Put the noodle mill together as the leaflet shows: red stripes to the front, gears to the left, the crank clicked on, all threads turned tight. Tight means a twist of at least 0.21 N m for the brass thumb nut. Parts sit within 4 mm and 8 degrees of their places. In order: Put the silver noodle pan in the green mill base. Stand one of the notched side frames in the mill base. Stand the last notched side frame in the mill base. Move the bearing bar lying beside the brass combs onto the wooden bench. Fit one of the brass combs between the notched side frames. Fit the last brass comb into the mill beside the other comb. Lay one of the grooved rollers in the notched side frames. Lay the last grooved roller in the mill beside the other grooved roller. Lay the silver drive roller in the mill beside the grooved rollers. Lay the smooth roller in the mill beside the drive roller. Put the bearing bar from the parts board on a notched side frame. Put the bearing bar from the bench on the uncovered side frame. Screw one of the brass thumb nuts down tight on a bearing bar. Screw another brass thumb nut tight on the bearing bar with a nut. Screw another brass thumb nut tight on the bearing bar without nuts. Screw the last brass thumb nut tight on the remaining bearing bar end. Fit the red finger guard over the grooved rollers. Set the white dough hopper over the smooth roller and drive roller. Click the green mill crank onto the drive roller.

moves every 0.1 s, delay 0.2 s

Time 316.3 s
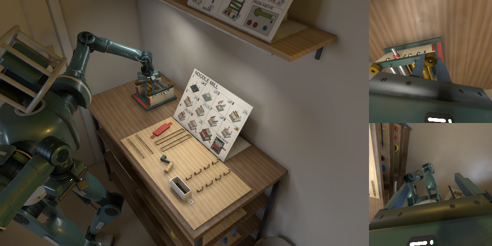C541 R418688375500600500461500408110e375660318 L447738589500600501401500486027e377658580

L500500500500546500500
L500500500500547500500
L500500500500542500500
L501500500500524500500
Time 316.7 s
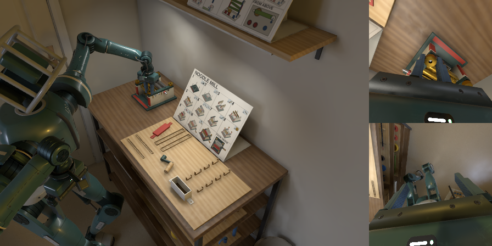C541 R418688375500600500461500408110e375660318 L447738589500600501416500554027e376659580

L501500500500508500500
hold
hold
L501500500500477500510
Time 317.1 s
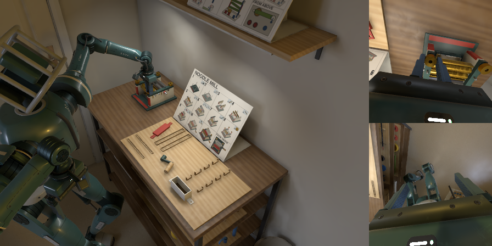C541 R417688375500600500461500408110e375660318 L447738589500600501443499582027e376660581

L501500500500454500508
L500500500500447500500
L499500500500447500500
L499500500500447500500
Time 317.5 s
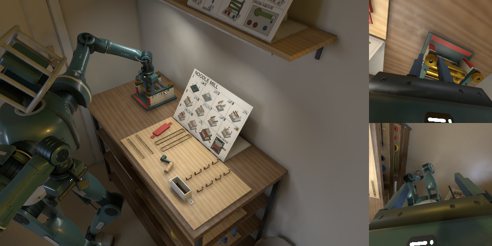C541 R418688375500600500461500408110e375660318 L448738589500600500413500550035e377659580

L500500500500447500500
L500500500500446500500
L500500500500446500500
L500500500500447500500e501497499
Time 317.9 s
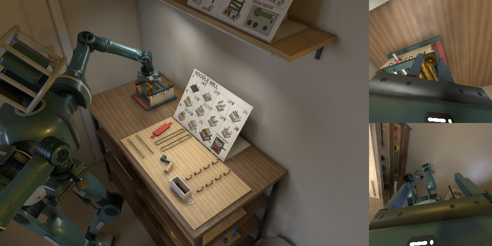C541 R418688375500600500461500408110e375660318 L447738589500600500404500472035e378656580

L500500500500447500500
L500500500500447500500
L500500500501447500500
L500500500501446500500
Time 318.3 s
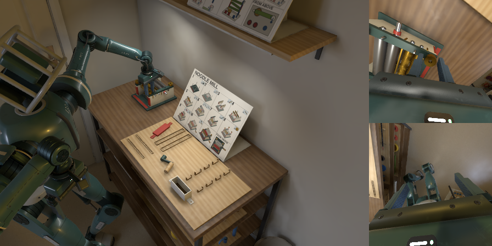C541 R418688375500600500461500408110e375660318 L447738589500600500446500416035e378655579

L500500500500447500500
L500500500500447499500
L500500500500447499500
L500499500500447500500e503494497
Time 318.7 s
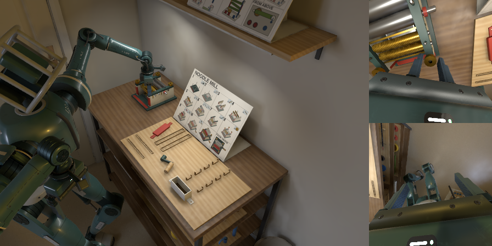C541 R418688375500600500461500408110e375660318 L447738589500600500524500403035e380652578

L500500500500446500500
L500500500500446500500
L500500500500447500500
L500500500500447500500
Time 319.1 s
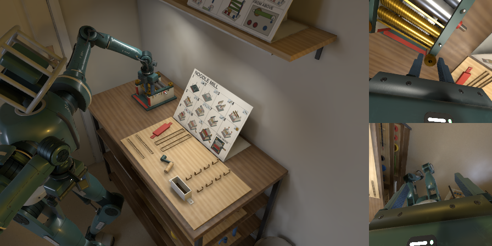C541 R418688375500600500461500408110e375660318 L447738589500600501587500451035e381649576

L500500500500447500500
L500500500500447500500
L500500500500446500500
L500500500500446500500e509490493
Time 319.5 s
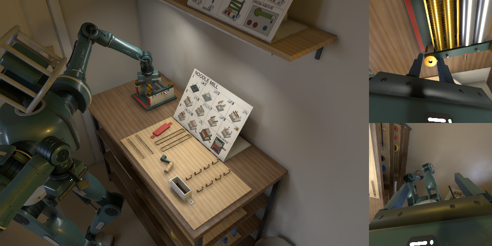C541 R418688375500600500461500408110e375660318 L447738589500600501595500530035e385644574

L500500500500451500500
L500500500500470500500
L500500500500490500500
hold
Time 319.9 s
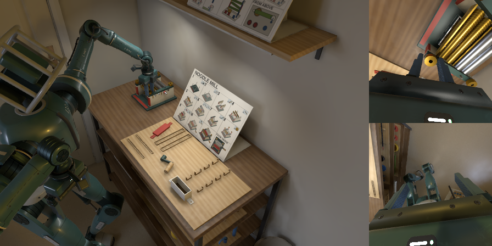C541 R418688375500600500461500408110e375660318 L447738589500600501545499589035e389639570

L499500500500500500500
hold
L500500500500503500488
L500500501500520500500
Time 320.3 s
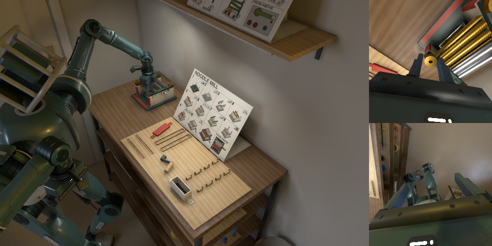C541 R418688375500600500461500408110e375660318 L447738588500600501537499593035e390638570

L500500500500537500500
L500500500500544500500
L500500500500546500500
L500500500500546501500
